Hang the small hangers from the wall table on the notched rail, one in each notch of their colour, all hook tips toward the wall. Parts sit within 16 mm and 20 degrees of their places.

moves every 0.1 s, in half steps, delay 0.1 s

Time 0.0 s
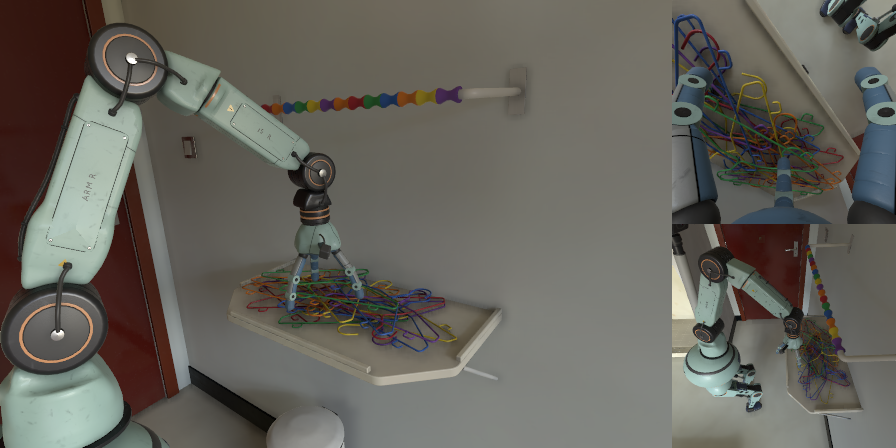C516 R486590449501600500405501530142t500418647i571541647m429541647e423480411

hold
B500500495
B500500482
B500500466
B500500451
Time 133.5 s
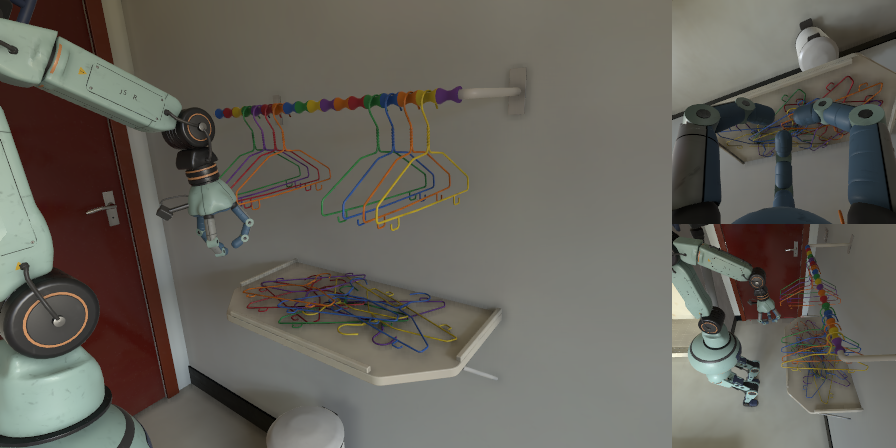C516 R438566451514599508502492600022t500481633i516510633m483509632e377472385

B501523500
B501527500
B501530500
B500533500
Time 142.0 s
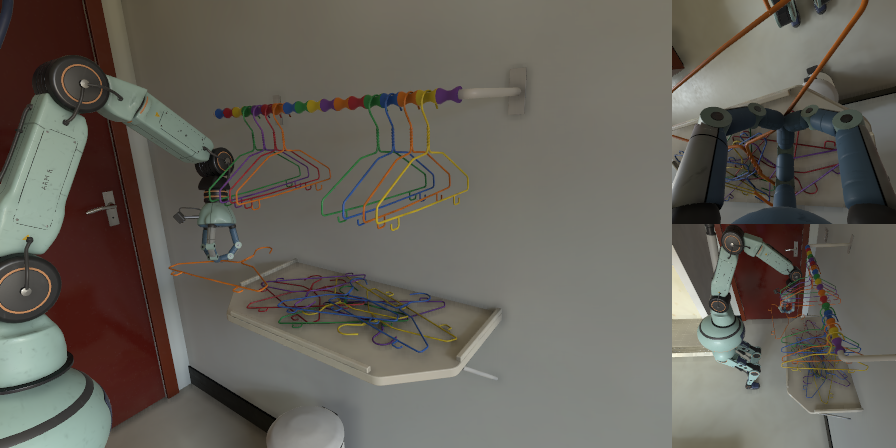C516 R417587491498595470502530595000t500491632i505505633m494505633e375481454

R428502420500496518500
R435504415497496520500
R443506412499496522500
R452508409501496522500
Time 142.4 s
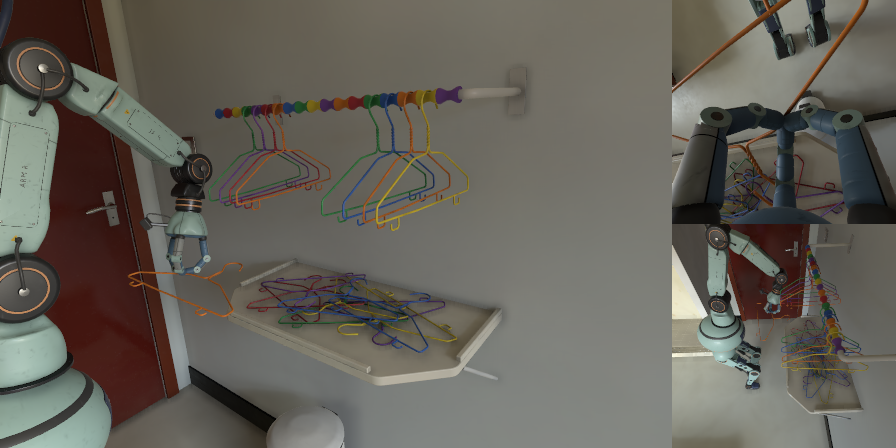C516 R401588473486594470495530595000t500491632i505505633m494505633e367476442

R462506410501496520500
R473506418504494519500
R486504436504492517500
R498500453504490513500
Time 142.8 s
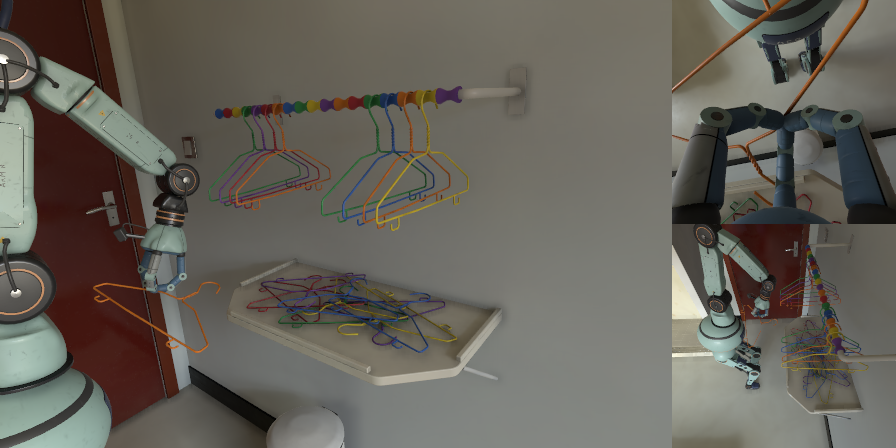C516 R394590455474592472488526596000t500491632i505505633m494505633e361473433

R504498472503492506500
hold
hold
hold
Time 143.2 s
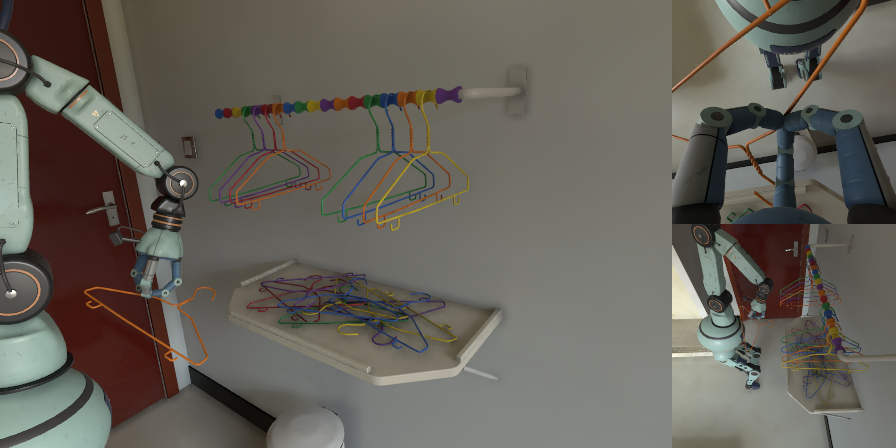C516 R394589450471592473482523596000t500491632i505505633m494505633e359472432

hold
hold
B497496500
B492491500
B487485500
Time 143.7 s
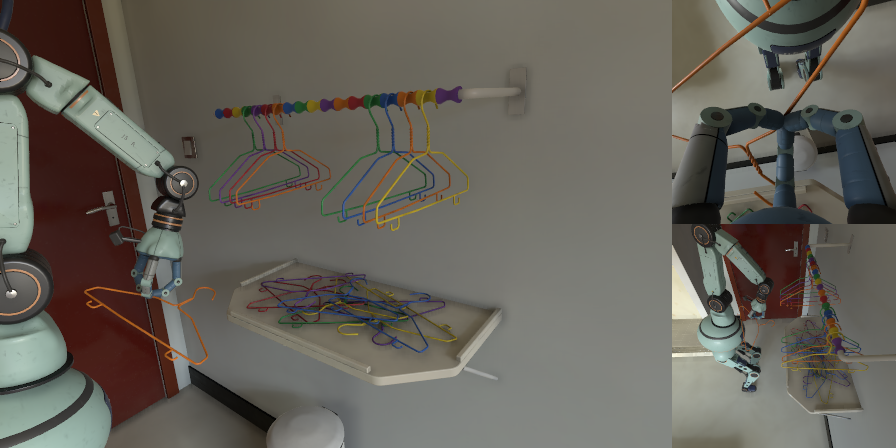C516 R394589450471592472482524596000t500491632i505505633m494505633e359473431

R501500494 B482480501
B477475501
B474471500
B471467500
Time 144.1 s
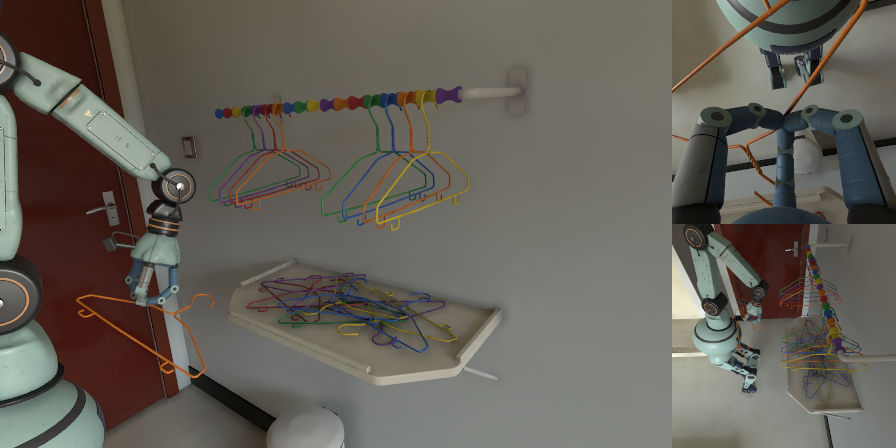C516 R396589439472592472482524596000t500491632i505505633m494505633e361473421

B470466501
B469466501
B469466501
B470467500
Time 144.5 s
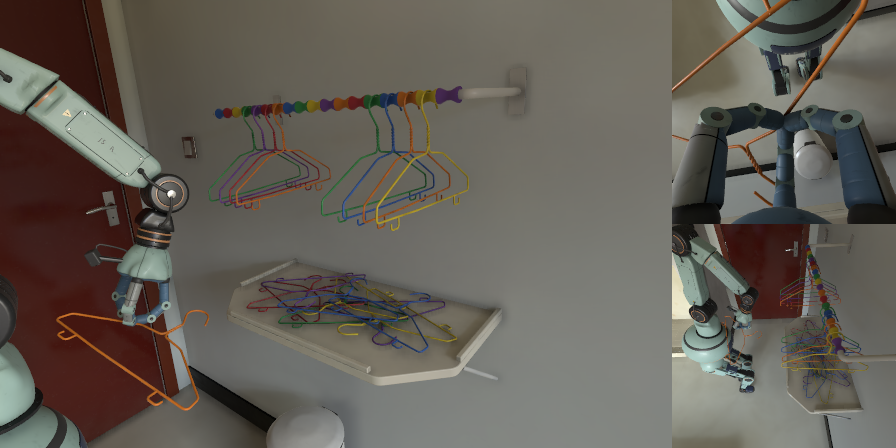C516 R399589419472592472482523596000t500491632i505505633m494505633e365473401

B473469500
B476473501
B480478501
B484483500
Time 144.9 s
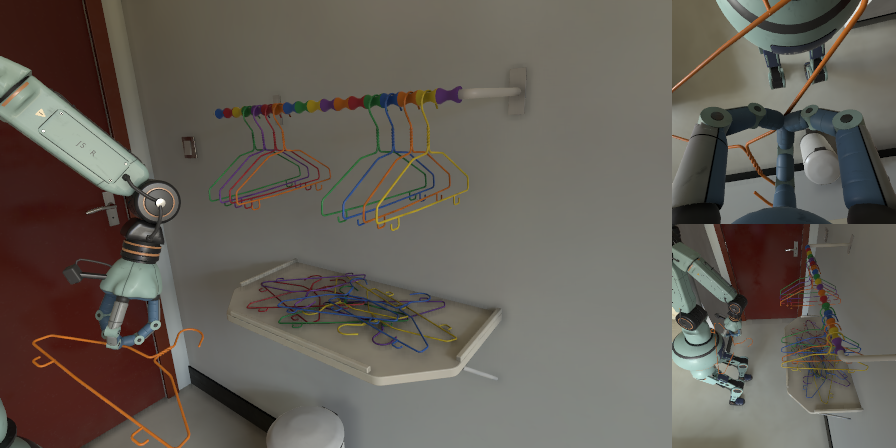C516 R402589400472592472482523596000t500491632i505505633m494505633e368473383

B489488500
B495494500
hold
hold
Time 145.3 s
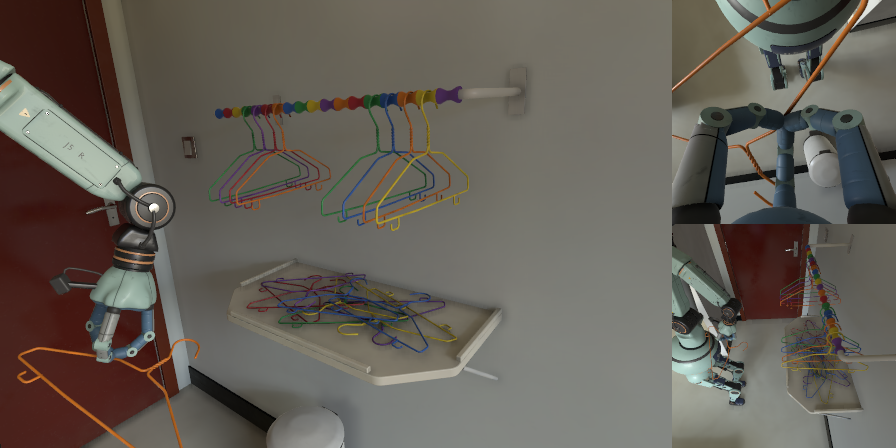C516 R403589393472592472482523596000t500491632i505505633m494505633e369473375

hold
hold
hold
hold
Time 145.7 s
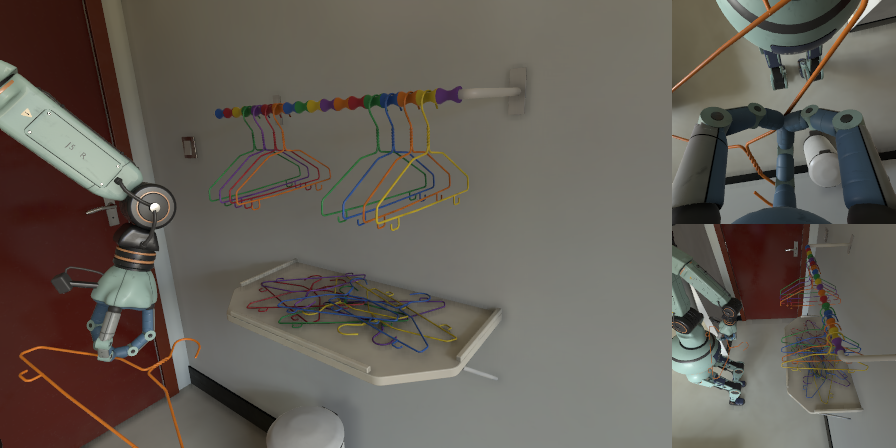C516 R403589393472592472482523596000t500491632i505505633m494505633e369473376

R502500500
R512496504500496498500t500513490i484488483m516489484
R524490505502492498500t500510493i488491488m512491489
R537486509504486497500t500508495i491492491m509493491
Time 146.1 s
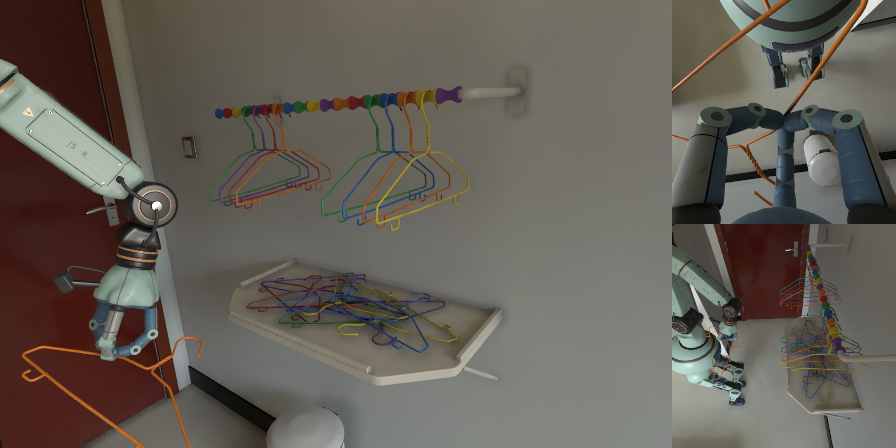C516 R405589394473592472480523595000t500491632i505505633m494505633e369473376

R551480513505482493500t500506496i493493493m507494493
R563472514508476489500t500505496i494494494m506495494
R573466516508472487500t500504497i495495495m505495495
R580462519510468487500i496495496m504496496
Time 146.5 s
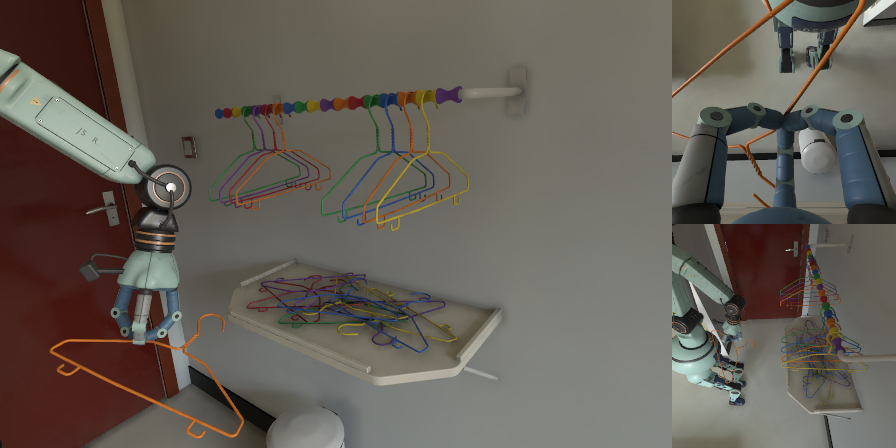C516 R417584397483595473467520592000t500491632i505505633m494505633e370473376

R584458521510466485500t500504498i497496496m503496497
R586456520508466483500m503497497
R584456519508468483500t500503498
R577458516508470483500i497497497m503497497
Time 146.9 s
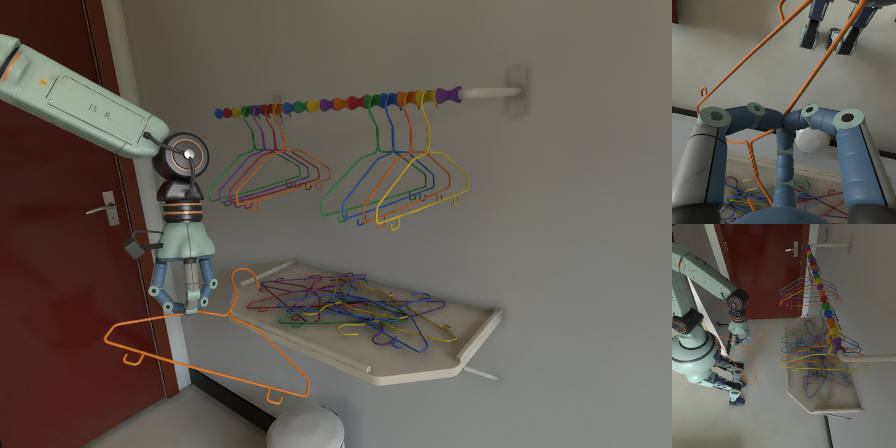C516 R436574401499597477447519582001t500491633i506505633m494505633e370473377

R569462515508470483500
R557464514508474485500
R547466510506478485500m502497497
R533468506506482485500
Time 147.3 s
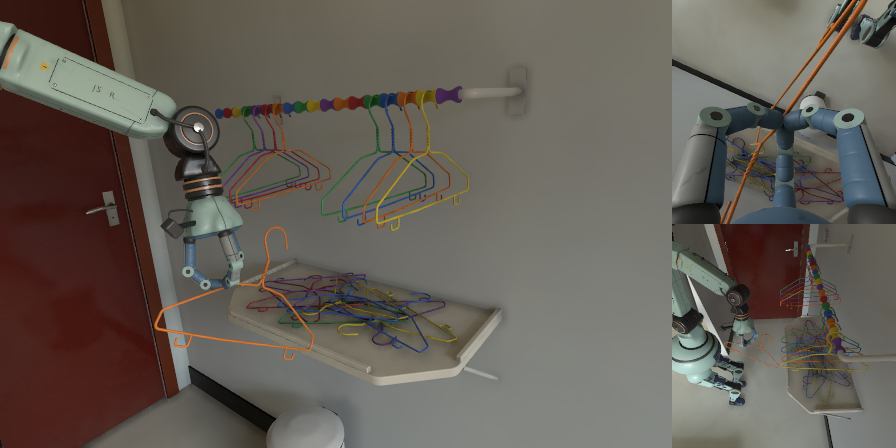C516 R451566405514598485433521571001t500491632i506505633m493505633e371473377

R524470503506484485500
R514476502506488487500t500503499
R506482501505490491500
R502492500
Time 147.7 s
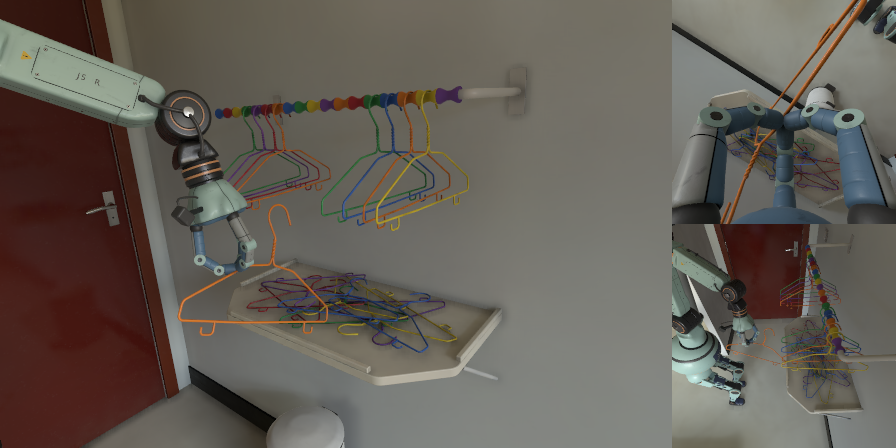C516 R456560405526596491428525564001t500491632i506505633m493505633e367472375

hold
hold
R500500500
Rt500504498i496496496m504496497
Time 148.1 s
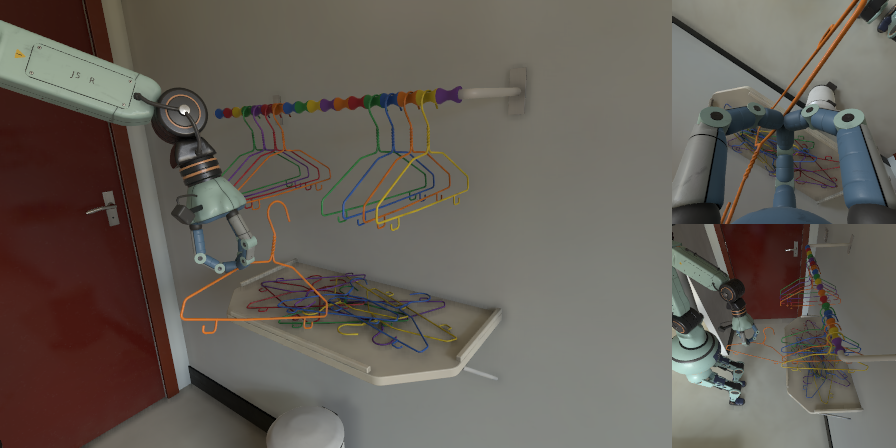C516 R456559405527596492427526563001t500491632i506505633m493506633e366472374

R502498502504500499500
R505498507509500495500
R509496511515498494500
R510494513519498494500
